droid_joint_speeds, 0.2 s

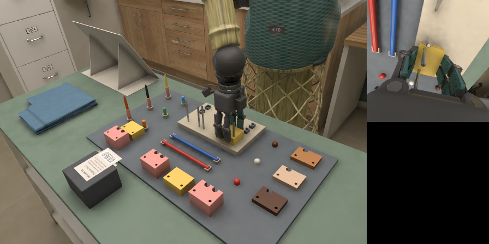R joints 137 -3 21 111 -25 -30 -34, 667 -26 67, -1 0 -100, -96 29 1, 54. Torso joints 647. Base. Camera 1342 215 618, -70 -42 -58, -45 89 -10

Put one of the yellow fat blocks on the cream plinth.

[-0.02, 0.00, -0.01, -0.01, 0.00, 0.01, 0.00, 0.61, 0.000, 0.000, 0.000, 0.00]
